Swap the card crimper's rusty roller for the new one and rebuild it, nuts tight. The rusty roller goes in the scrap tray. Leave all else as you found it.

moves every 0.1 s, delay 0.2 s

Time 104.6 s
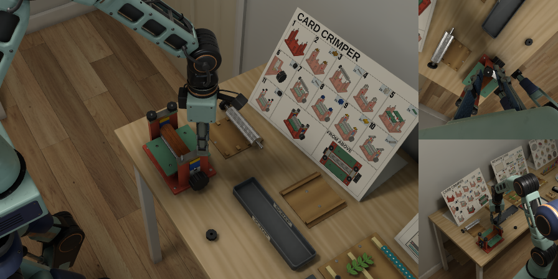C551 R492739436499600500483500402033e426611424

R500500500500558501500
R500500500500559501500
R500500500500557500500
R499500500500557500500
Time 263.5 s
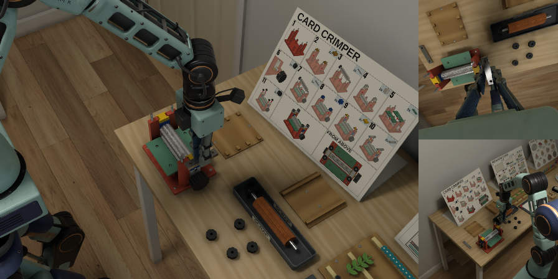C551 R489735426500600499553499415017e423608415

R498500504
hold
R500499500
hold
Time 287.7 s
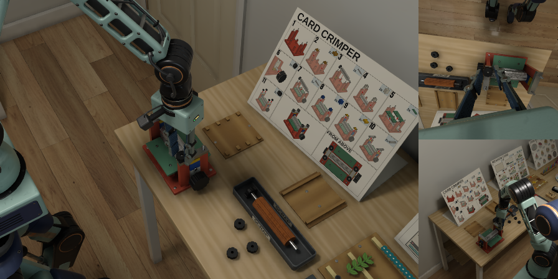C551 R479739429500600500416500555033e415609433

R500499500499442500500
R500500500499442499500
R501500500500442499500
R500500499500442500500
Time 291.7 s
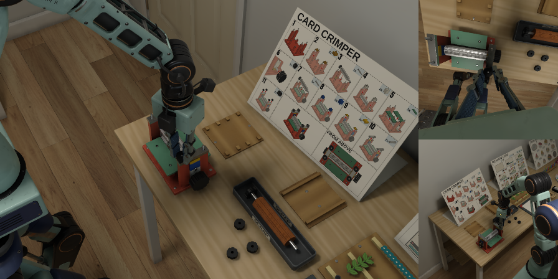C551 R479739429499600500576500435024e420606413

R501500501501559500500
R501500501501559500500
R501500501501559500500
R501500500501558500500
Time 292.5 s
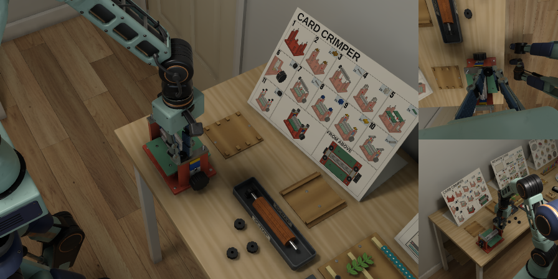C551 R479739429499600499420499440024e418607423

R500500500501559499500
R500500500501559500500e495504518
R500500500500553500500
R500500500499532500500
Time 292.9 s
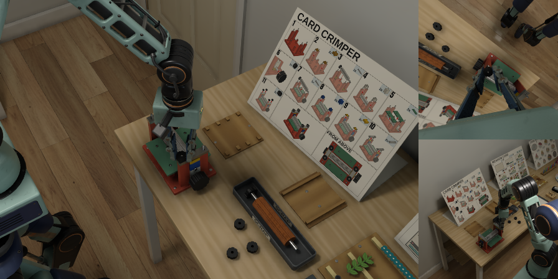C551 R479739429500600500403499526024e416608429

R500500500500511500500
hold
hold
R500500500500500500510
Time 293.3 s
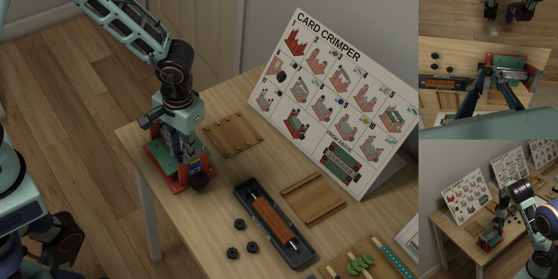C551 R479739429500600500421500562024e415609434

R500500500500500500509
hold
hold
R500500500500487500500
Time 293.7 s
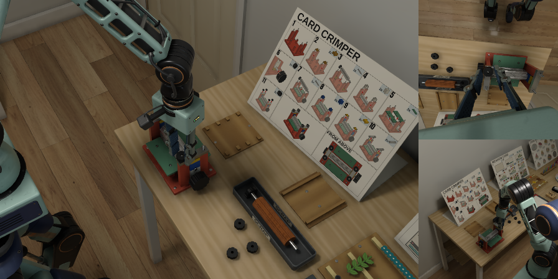C551 R479739429500600500421500562033e415609434

R500500500499463500500
R500500500499446499500
R500500500500442499500
R500500500500441500500
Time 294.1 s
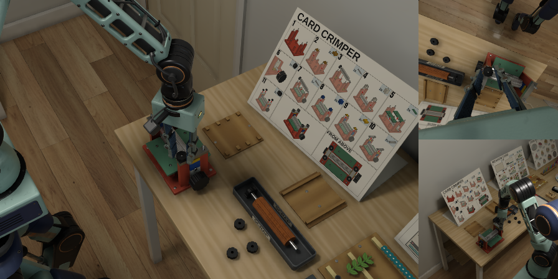C551 R480739429500600499404500529033e416608432

R500500500500441500500
R500499500500440500500
R500500500499442500500
R500500500499442500500
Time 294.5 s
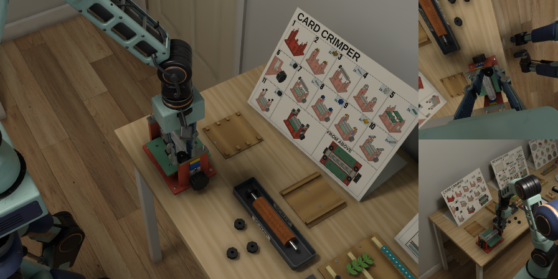C551 R479739429500600500418500443033e417607425

R500500500500442500500
R500500500500442500500
R500500500500443500500
R500500500500442500500
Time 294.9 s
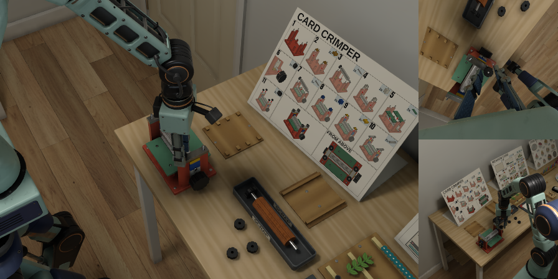C551 R479739429500600500494500400033e418606420

R500500500500442500500
R500500500499441499500
R500500500499442499500
R500500500500441500500
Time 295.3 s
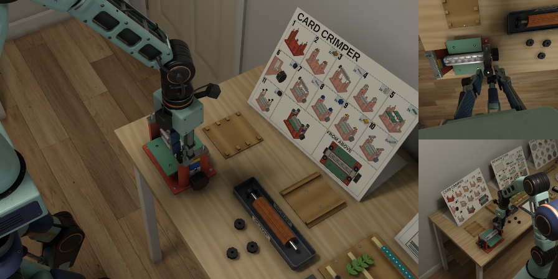C551 R479739429500600500574500432033e420606414

R500500499500442500500
R500500499499442500500
R499500500499442500500
R500500500500442500500
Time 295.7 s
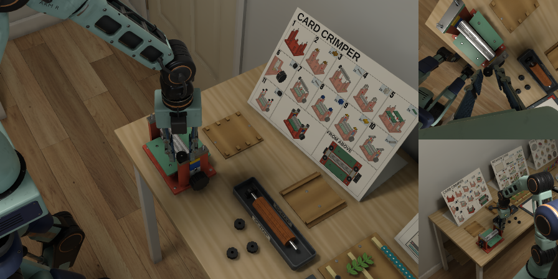C551 R479739429500600500599500516033e421606409

R500500500500442500500
R500500500499441500500
R500500500499441500500
R500500500500455500467
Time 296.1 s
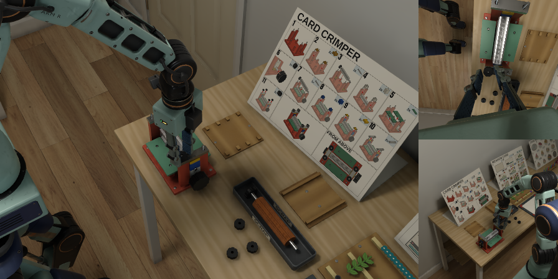C551 R479739429500600500549500587033e422606404

R500500500500479500500
hold
hold
hold
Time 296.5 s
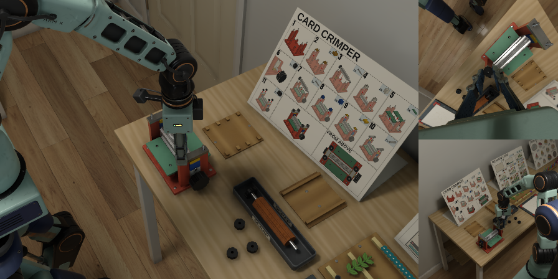C551 R479739429500600499499501600025e423607401

hold
R500500500500514500500
R500500500501537500500
R500500500501553500500
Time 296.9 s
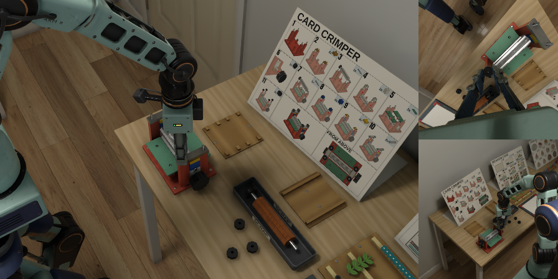C551 R479739429500600500502500600024e423607401

R500500500501557500500
R500500500501559500500
R500500500501559500500
R500500500501558499500
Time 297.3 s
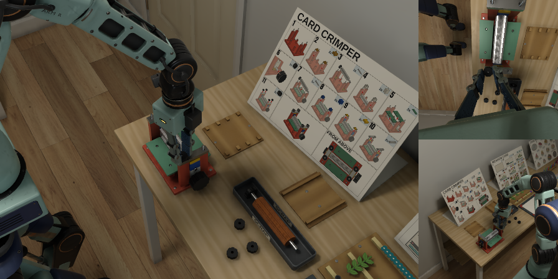C551 R479739429499600499573501569024e422606405

R500500500501559499500
R500500500501558499500
R500500500501559500500
R500500500500559500500
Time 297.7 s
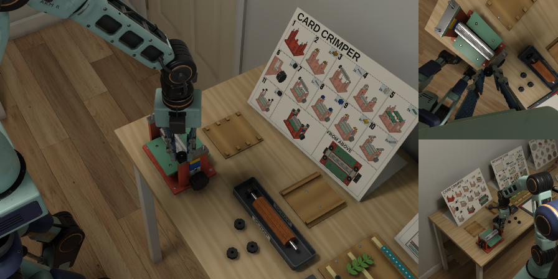C551 R479739429499600500599501487024e421606410

R501500500500559500500
R501500500500559500500
R501500500501558500500
R501500500501559500500
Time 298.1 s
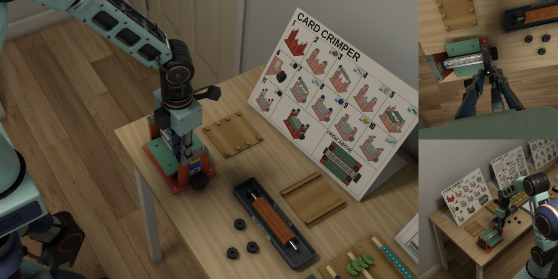C551 R479739429500600500551500414024e419606415

R501500500501559500500
R501500500501558500500
R501500500501559500500
R501500500501558500500
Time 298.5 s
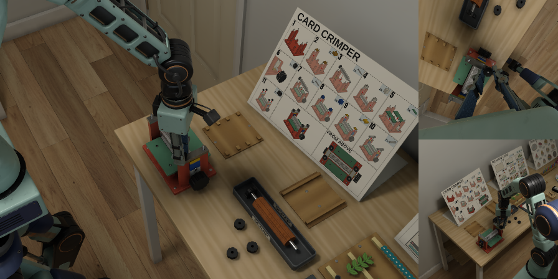C551 R479739429500600499464499407024e418606420

R501500500501558500500
R501500500501558499500
R500500500501559499500
R500501500501559500500
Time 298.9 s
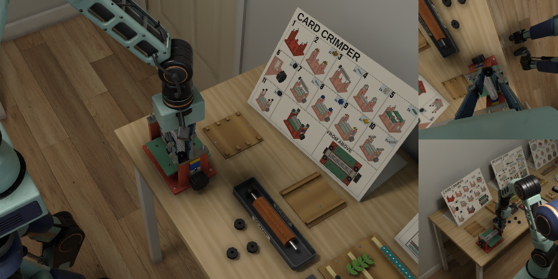C551 R479739429499600500405499469024e417607426

R500501500500558500500
R500501500500546500500
R500501500500522500500
hold
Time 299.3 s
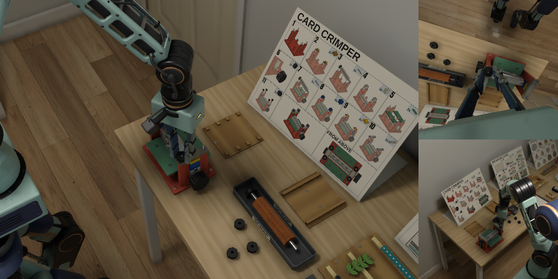C551 R479739429500600500415500553024e416608432

hold
R500501500500500500510
R500501500500500500509
R500500500
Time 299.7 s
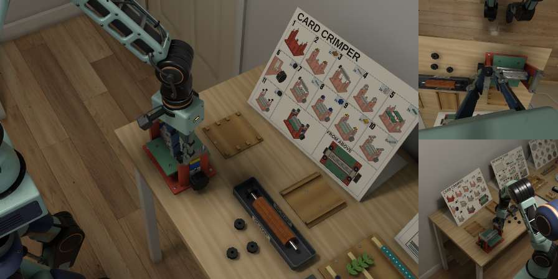C551 R479739429500600500421500562025e415609434

hold
R500500500500496500500
R500500500500475500500
R500500500499453500500
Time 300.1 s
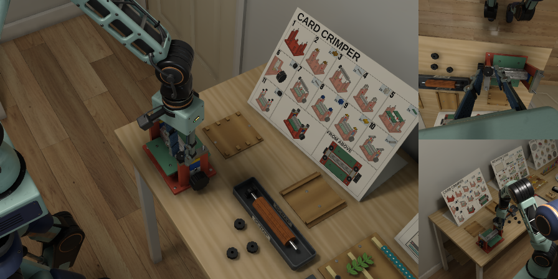C551 R479739429500600500421500561033e415609434

R500500500499443499500
R500499500500441499500
R500499500500440500500
R500500500500441500500
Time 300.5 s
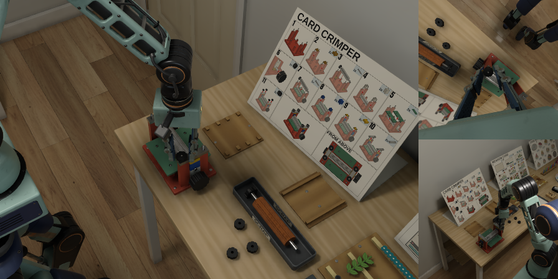C551 R479739429500600500400500496033e416608429

R500500500499441500500
R500500500499442500500
R500500500500441500500
R500500500500442500500
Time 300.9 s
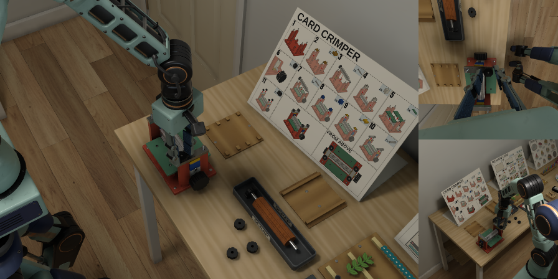C551 R479739429500600500442500419033e417606423

R500500500500441500500
R500500500500442500500
R500500500499442499500
R500500500499442499500
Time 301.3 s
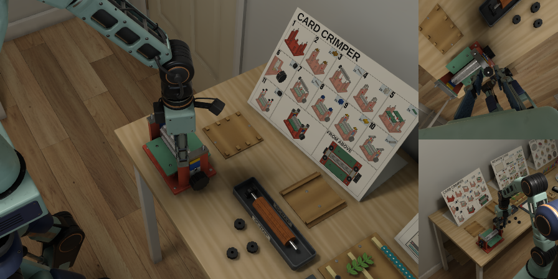C551 R479739429500600500527500404033e419606417

R500500500499442500500
R500500499500442500500
R500500500500442500500
R500500500499442500500
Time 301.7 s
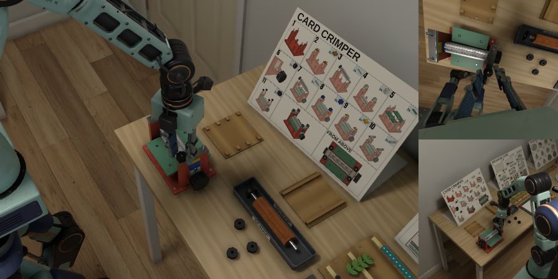C551 R479739429500600500592500461033e420606412

R500500500499442500500
R500500500500441500500
R500500500500441500500
R500500500499442500500
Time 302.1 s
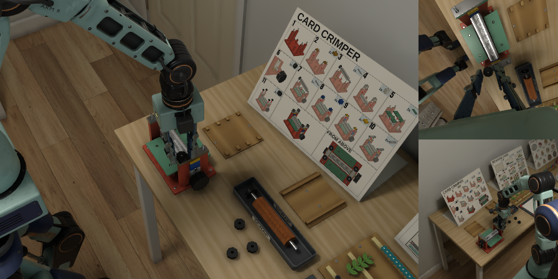C551 R479739429500600500588500547033e421606407

R500500500499442500500
R500500500500446500467
R500500500500466500500
R500500500500488500500
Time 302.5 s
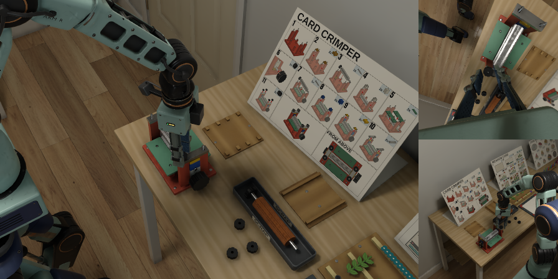C551 R479739429500600500519500598033e423607402

hold
hold
hold
R500500500500504500500
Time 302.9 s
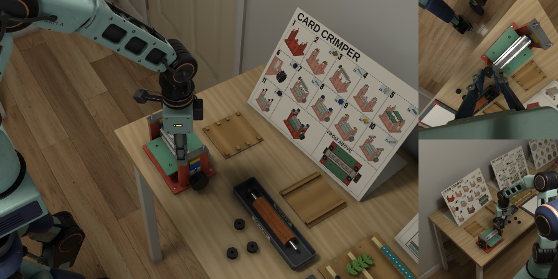C551 R479739429500600500499500600024e424607400

R500500500500525500500
R500500500501547500500
R500500500501558500500
R500500500501558500500
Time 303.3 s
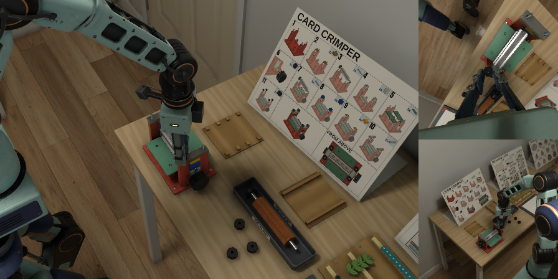C551 R479739429500600500526500597024e424607401

R500500500501559500500
R500500500501559499500
R500500500501558499500
R500500500501558500500
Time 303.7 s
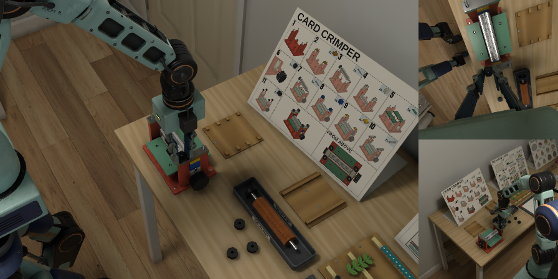C551 R479739429499600500591501541024e422606406

R500500500500559500500
R500500501500559500500
R501500501500559500500
R501500500501558500500
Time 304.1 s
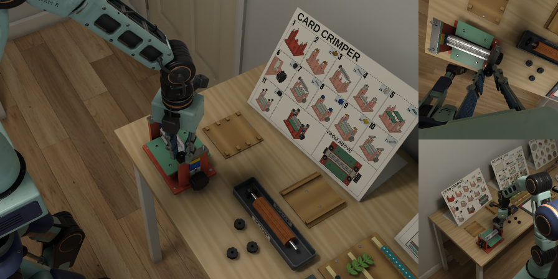C551 R479739429500600500589500454024e420606411

R501500500501558500500
R501500500501559500500
R501500500501558500500
R501500500501560500500
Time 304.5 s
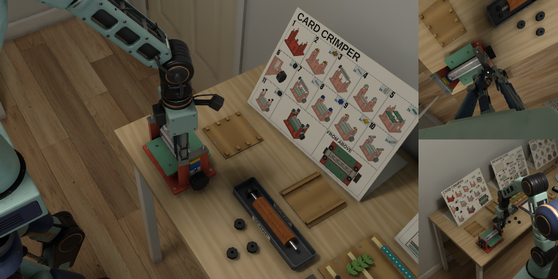C551 R479739429500600500520500402024e419606417

R501500500501559500500
R501500500501558500500
R501500500501559499500
R501500500501559499500
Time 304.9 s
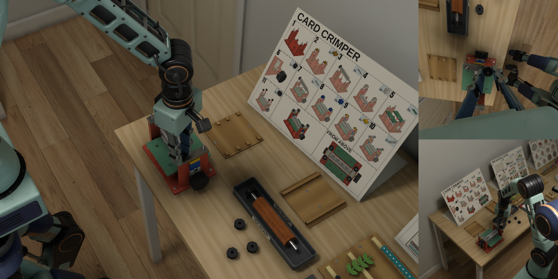C551 R479739429499600499436499424024e418606422

R501501499501559499500
R500501499501558499500
R500501499500559500500e495504519
R500501500500556500500
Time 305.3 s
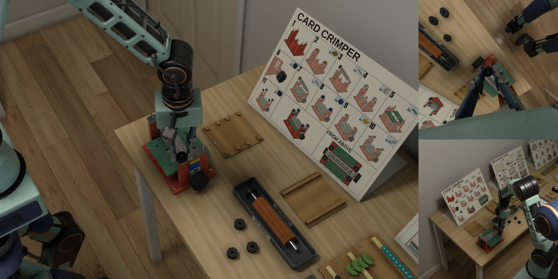C551 R479739429500600500400500501024e417607428

R500501500500535500500
hold
hold
R500501500500500500500
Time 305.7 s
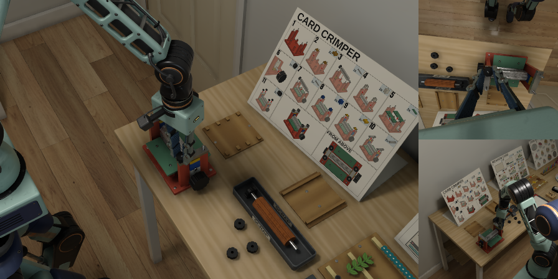C551 R479739429500600500421500562024e415609434

hold
R500501500500500500510
R500501500500500500509
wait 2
R500500500500496500500
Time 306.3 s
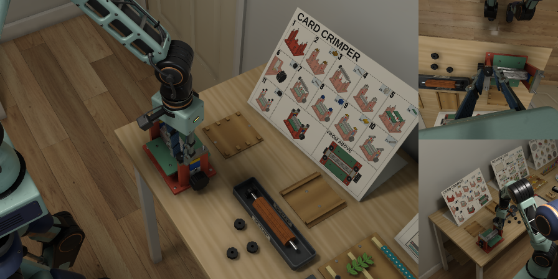C551 R480740429500600500421500562031e415609434

R500500500500477500500
R500499500499456500500
R500499499499448500500
R500500500500445500500
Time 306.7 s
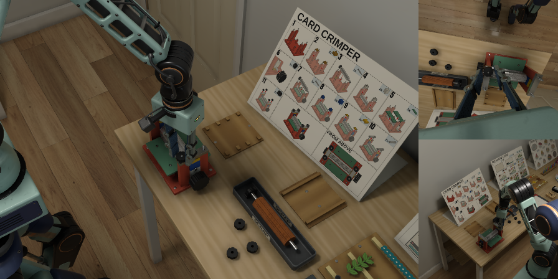C551 R479740429500600500413500549033e416609433

R500500500500445500500
R500500500500446499500
R500500500500447499500
R500500500499445500500
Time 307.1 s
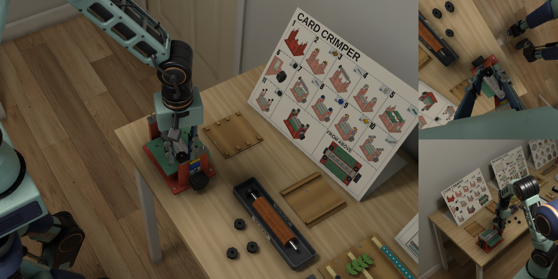C551 R479740429500600500405500469033e417607427

R500500500499446500500
R500500500500446500500
R500499499500445500500
R501499500500446500500
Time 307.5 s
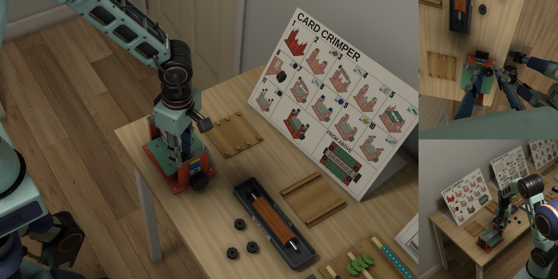C551 R479740429500600500458500409033e418606421

R500500500499446500500
R500501500499446500500
R500500500500447500500
R500500500500446500500
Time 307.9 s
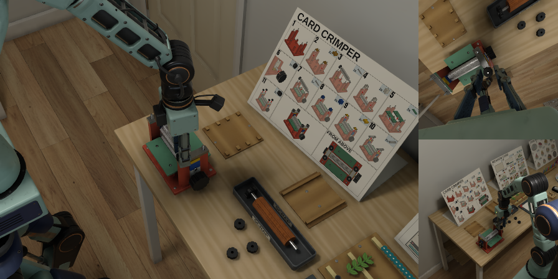C551 R479740429500600500540500409033e419606416

R500500500500446500500
R500500500500445500500
R500500500499445499500
R500500500499445499500
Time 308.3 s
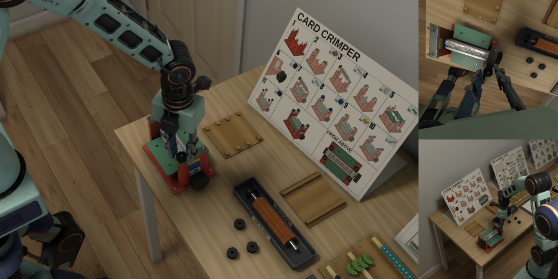C551 R479740429500600500594500467033e421606411

R500500500500447500500
R500500499500447500500
R500500499499446500500
R500500500499449500467
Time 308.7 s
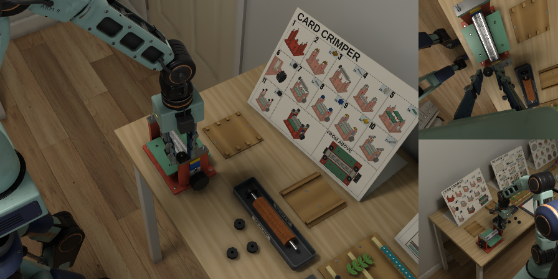C551 R479740429500600500587500549033e422606407

R500500500500468500500
hold
R499500500500499500500
hold
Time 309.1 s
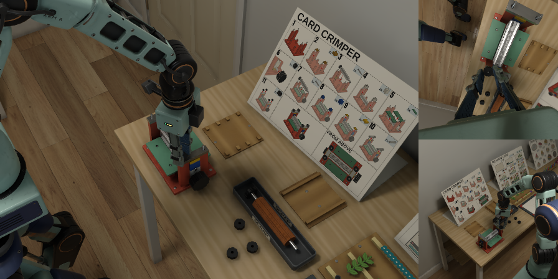C551 R480739429500600500537500593025e423607403

hold
hold
hold
R499500500500522500500
R499500500501543500500
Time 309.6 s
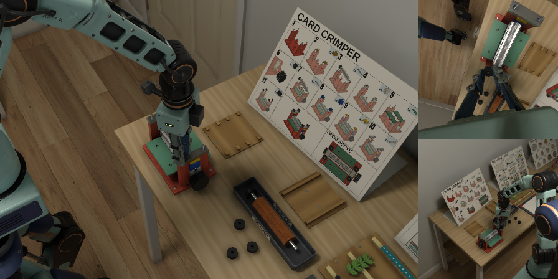C551 R480739429500600500536500593024e423607403

R499500500501550500500
R500500500501552500500
R500500501501551500500
R500500501501550500500
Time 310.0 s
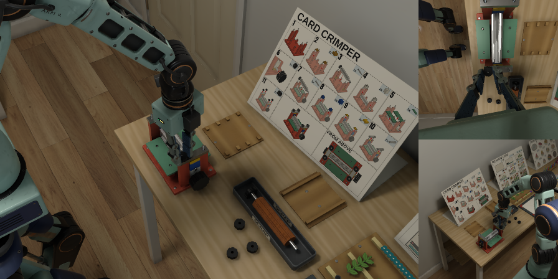C551 R479740428500600499577500563024e422606406

R500500501501551500500
R500500501501551500500
R501500501501551500500
R501500501501550500500
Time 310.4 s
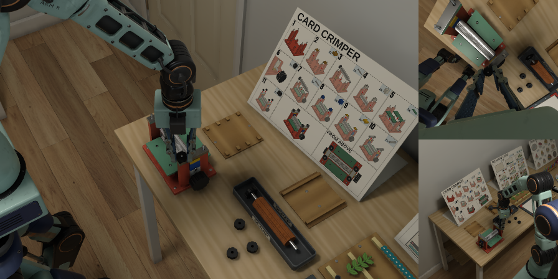C551 R479740428500600500600500491024e421606410

R501500501501550500500
R501500501501552500500
R502500501501551500500
R502500501501550500500
